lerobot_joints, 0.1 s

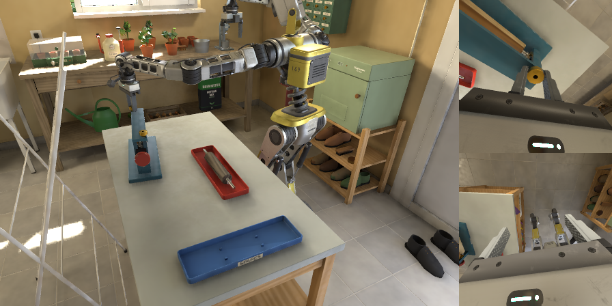R joints 126 3 -100 67 -54 97 -117, 436 31 412, 0 0 -100, 0 -100 0, 110. L joints 60 76 -43 45 73 -97 56, 357 686 193, 0 0 -100, 100 1 0, 30. Torso joints 429. Base. Camera -908 1183 720, 66 -56 -51, -65 -76 0
{"right_j1.pos": 125.9, "right_j2.pos": 2.5, "right_j3.pos": -100.3, "right_j4.pos": 67.0, "right_j5.pos": -53.9, "right_j6.pos": 96.8, "right_j7.pos": -116.6, "right_grip.pos": 100, "left_j1.pos": 59.9, "left_j2.pos": 75.8, "left_j3.pos": -43.3, "left_j4.pos": 45.1, "left_j5.pos": 72.7, "left_j6.pos": -97.1, "left_j7.pos": 56.0, "left_grip.pos": 27, "t1.pos": 429.3, "forward.pos": 0.0, "left.pos": 0.0, "turn_left.pos": 0.0}

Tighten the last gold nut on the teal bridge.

{"right_j1.pos": 125.9, "right_j2.pos": 2.5, "right_j3.pos": -100.3, "right_j4.pos": 66.9, "right_j5.pos": -53.9, "right_j6.pos": 96.8, "right_j7.pos": -116.6, "right_grip.pos": 100, "left_j1.pos": 61.2, "left_j2.pos": 76.0, "left_j3.pos": -45.4, "left_j4.pos": 44.7, "left_j5.pos": 73.5, "left_j6.pos": -96.6, "left_j7.pos": 36.3, "left_grip.pos": 0, "t1.pos": 429.5, "forward.pos": -0.1, "left.pos": 0.0, "turn_left.pos": 0.0}
